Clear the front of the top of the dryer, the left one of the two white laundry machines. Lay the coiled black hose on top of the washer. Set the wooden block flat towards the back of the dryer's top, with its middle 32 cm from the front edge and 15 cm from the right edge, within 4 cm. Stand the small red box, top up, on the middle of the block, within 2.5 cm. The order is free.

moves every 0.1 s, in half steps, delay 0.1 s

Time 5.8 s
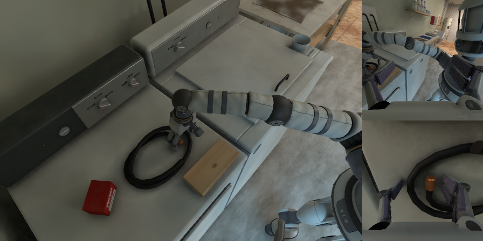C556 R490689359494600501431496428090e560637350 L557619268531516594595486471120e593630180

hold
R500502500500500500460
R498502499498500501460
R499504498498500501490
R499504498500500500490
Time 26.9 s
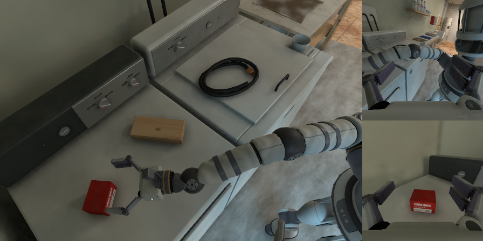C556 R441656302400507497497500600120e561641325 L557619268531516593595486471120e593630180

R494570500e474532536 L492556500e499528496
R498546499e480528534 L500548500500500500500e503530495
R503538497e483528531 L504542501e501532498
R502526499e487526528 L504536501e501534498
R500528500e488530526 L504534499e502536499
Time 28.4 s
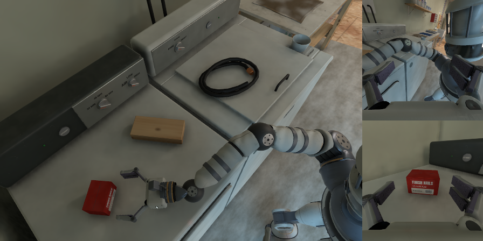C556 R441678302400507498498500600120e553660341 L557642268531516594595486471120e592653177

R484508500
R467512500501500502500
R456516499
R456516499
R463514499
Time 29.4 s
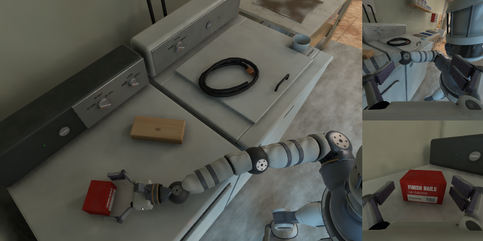C556 R430682302400507498498500600120e550677328 L557642268531516594595486471120e592653177

hold
hold
hold
hold
hold
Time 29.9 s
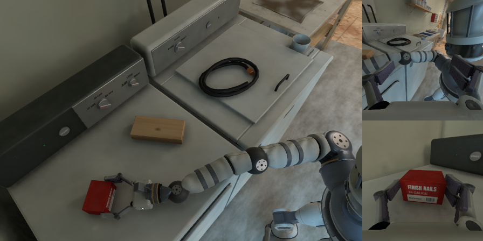C556 R430682302400507497497500600096e550677328 L557642268531516594595486471120e592653177

hold
hold
R506502500
R515502502
R527502507
R534502512
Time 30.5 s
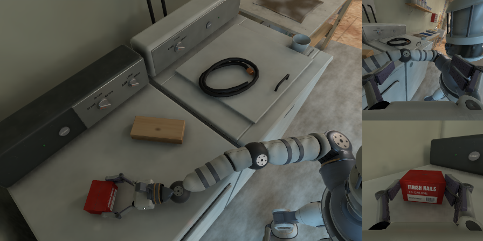C556 R432682303400506497497500600096e550671334 L557642268531516594595486471120e592653177

R543502514
R550502516500500500504e515444548
R555500519e518446547
R556500518e519456549
R556498518
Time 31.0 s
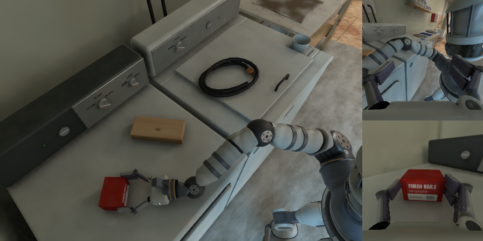C556 R445682306400506497497500600095e554658347 L557642268531516594595486471120e592653177

R556498516
R556498516
R554498517
R547498514
R536498511
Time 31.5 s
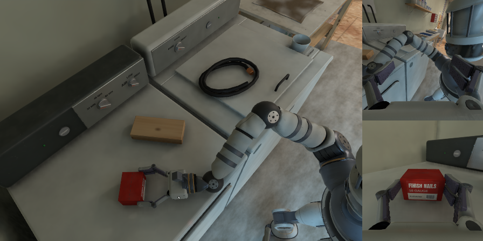C556 R460682311400507497497500600094e559651358 L557642268531516594595486471120e592653177

R520498505
hold
hold
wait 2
R499496502
hold
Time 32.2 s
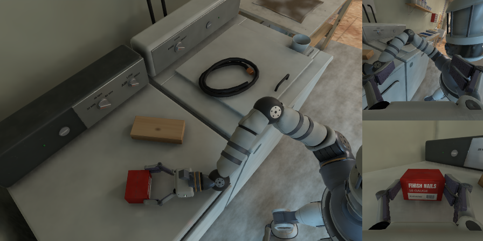C556 R462682311400507497497500600094e560650359 L557642268531516594595486471120e592653177

hold
hold
R499496498501500502526 L502500499
hold
hold
hold
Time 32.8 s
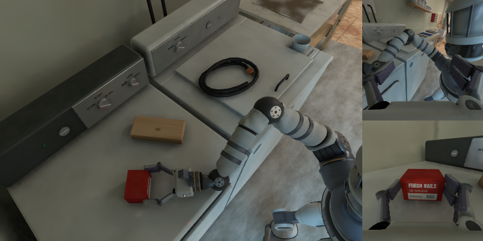C556 R462682311400507497497500600096e560650359 L557642268531516594595486471120e592653177

hold
hold
hold
hold
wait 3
R502502499
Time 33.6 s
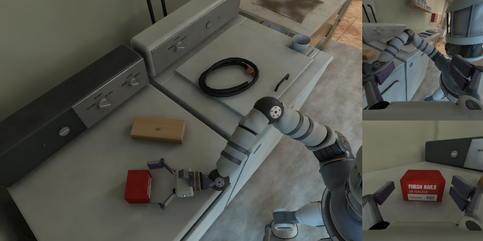C556 R462682311400506497497500600120e560650359 L557642268531516594595486471120e592653177

hold
hold
hold
R494504502500502485500
R490508503501502471500
R490506501501502465500
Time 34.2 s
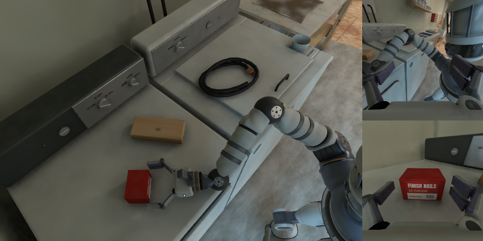C556 R461683312401516498498500600120e561648358 L557642268531516594595486471120e592653177

R489506499501502463500
R489504499501502463500e505486480
R492506500501502465500
R492508500501500465500
R489508499501500465500
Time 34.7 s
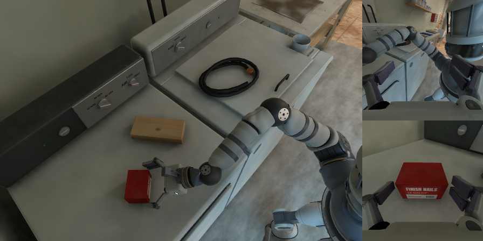C556 R458684312411546500499500600120e562645353 L557642268531516594595486471120e592653177

R489506499501502463500
R490508501501502463466
R491508498501502463500
R491508498500500467500
R498506499499500480500
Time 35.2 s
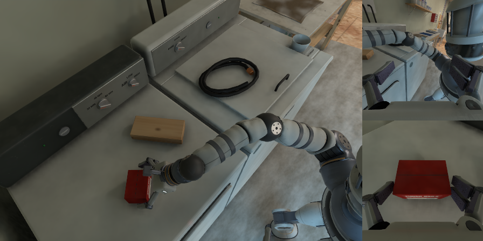C556 R456686311430572500500500600120e555655341 L557642268531516594595486471120e592653177

hold
hold
hold
hold
R498498501500500500492
hold
